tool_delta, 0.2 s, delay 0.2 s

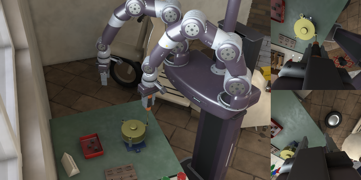R -159 1045 1369, 0 100 0, 12 0 99, 60. L 64 1001 1123, -1 100 1, 84 0 54, 30. Base. Camera 1246, 0 63 77, 100 0 0

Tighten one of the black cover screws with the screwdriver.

R500500500 L499500503499500609491 B500500500
